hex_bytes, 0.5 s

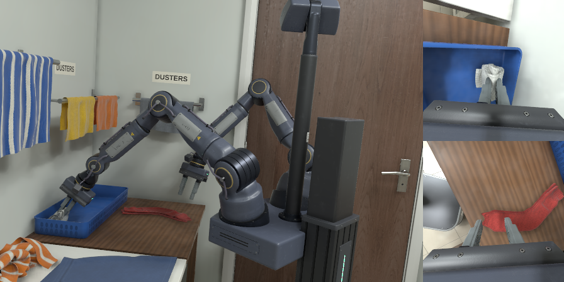R -69 440 1567, -27 95 -18, -89 -17 42, 44. L -497 483 1372, -55 84 5, -83 -55 7, 7. Base. Camera 552, 1 13 99, 100 -8 0

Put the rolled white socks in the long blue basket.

8008008008008008009A08056BF8388CB80780BF21800800800
